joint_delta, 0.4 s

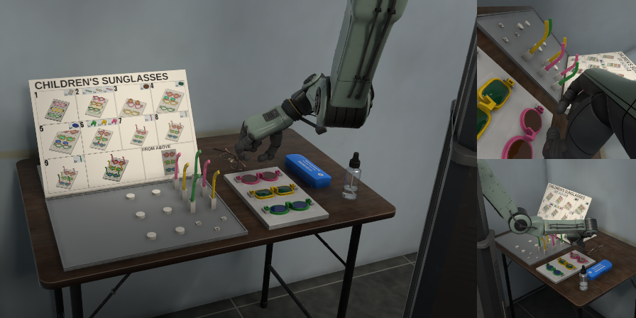R joints 72 22 61 48 -89 -120, 390 -423 67, 28 -11 -95, 75 64 15, 13, tips 22 33 132, 24 76 130, 8 53 89, -13 48 79. Torso joints 725. Base. Camera 8 897 722, 27 -86 -43, -94 -33 6

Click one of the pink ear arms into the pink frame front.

R501493543502473526497t500503498i500500500m500500500r500500499 B500500500
